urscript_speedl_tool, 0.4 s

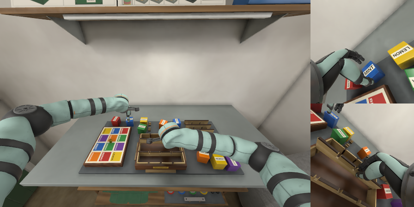R 42 464 342, -6 100 5, 11 -4 99, 1, tips 13 33 105, 21 45 106, 6 47 106. L -178 457 518, 0 100 0, 20 0 -98, 57, tips 12 -4 105, 20 -75 105, 5 -74 105. Base. Camera 539, 0 56 83, 100 1 0

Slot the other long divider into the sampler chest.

speedl(in_tool([0.001, 0.002, 0.007, -0.02, -0.09, -0.01]), a=5) # right
rq_move(255) # right
set_thumb([0.000, 0.000, 0.000]) # right
set_index([0.000, 0.000, 0.000]) # right
set_middle([0.000, 0.000, 0.000]) # right
speedl(in_tool([0.000, 0.000, 0.000, 0.00, 0.00, 0.00]), a=5) # left
rq_move(74) # left
set_thumb([0.000, 0.000, 0.000]) # left
set_index([0.000, 0.000, 0.000]) # left
set_middle([0.000, 0.000, 0.000]) # left
set_base([0.000, 0.000, 0.000])
